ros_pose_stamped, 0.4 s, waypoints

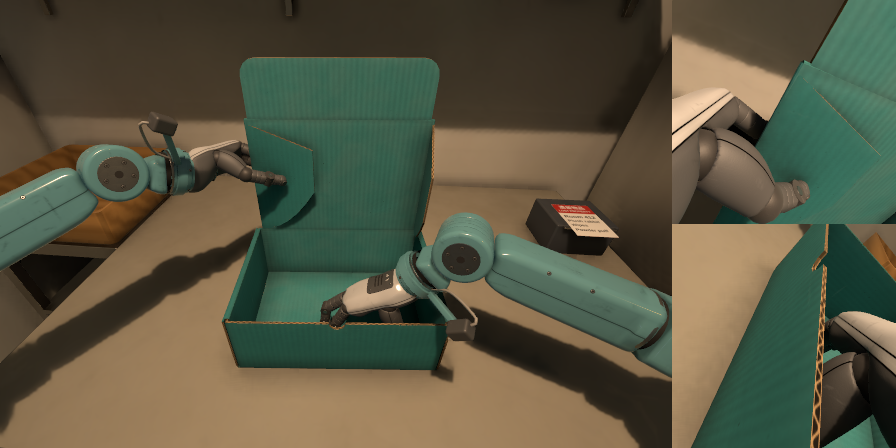R 485 -46 15, 1 1 -100, 21 98 2, 96, tips 15 -9 124, 21 99 126, 4 108 124. L 644 90 219, 2 -93 -37, -100 -3 1, 6, tips 15 -32 123, 20 -52 124, 5 -53 124. Base. Head 0 36. Camera 181 0 452, 81 0 -58, 0 -100 0
right_pose: {position: {x: 0.4848, y: -0.0461, z: 0.0147}, orientation: {x: 0.105, y: 0.994, z: 0.007, w: 0.006}}
right_gripper: {position: 0.0960}
right_thumb: {thumb_x: 0.0148, thumb_y: -0.0088, thumb_z: 0.1239}
right_index: {index_x: 0.0206, index_y: 0.0993, index_z: 0.1258}
right_middle: {middle_x: 0.0040, middle_y: 0.1085, middle_z: 0.1240}
left_pose: {position: {x: 0.6437, y: 0.0899, z: 0.2187}, orientation: {x: 0.595, y: -0.576, z: 0.401, w: 0.393}}
left_gripper: {position: 0.0058}
left_thumb: {thumb_x: 0.0149, thumb_y: -0.0317, thumb_z: 0.1230}
left_index: {index_x: 0.0202, index_y: -0.0520, index_z: 0.1240}
left_middle: {middle_x: 0.0046, middle_y: -0.0529, middle_z: 0.1241}
base: {forward: 0.0000, left: 0.0000, turn_left: 0.000}
head: {pan: -0.001, tilt: 0.622}

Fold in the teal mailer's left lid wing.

right_pose: {position: {x: 0.4824, y: -0.0491, z: -0.0007}, orientation: {x: 0.103, y: 0.995, z: 0.000, w: -0.001}}
right_gripper: {position: 0.0958}
right_thumb: {thumb_x: 0.0148, thumb_y: -0.0099, thumb_z: 0.1239}
right_index: {index_x: 0.0211, index_y: 0.1028, index_z: 0.1248}
right_middle: {middle_x: 0.0042, middle_y: 0.1038, middle_z: 0.1255}
left_pose: {position: {x: 0.6455, y: 0.0902, z: 0.2195}, orientation: {x: 0.595, y: -0.576, z: 0.400, w: 0.393}}
left_gripper: {position: 0.0099}
left_thumb: {thumb_x: 0.0149, thumb_y: -0.0296, thumb_z: 0.1233}
left_index: {index_x: 0.0204, index_y: -0.0554, index_z: 0.1240}
left_middle: {middle_x: 0.0038, middle_y: -0.0561, middle_z: 0.1245}
base: {forward: -0.0002, left: -0.0001, turn_left: -0.001}
head: {pan: -0.001, tilt: 0.624}
